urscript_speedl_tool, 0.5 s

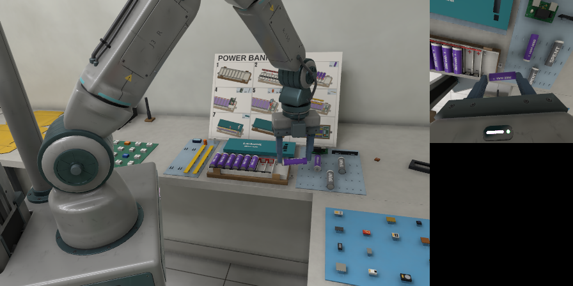R 174 434 737, 0 100 0, 100 0 -1, 64. Base. Camera 501, -4 46 89, 100 8 0

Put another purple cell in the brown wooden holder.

speedl(in_tool([0.030, -0.088, 0.001, 0.00, 0.00, 1.92]), a=5)
rq_move(128)
set_base([0.000, 0.000, 0.000])
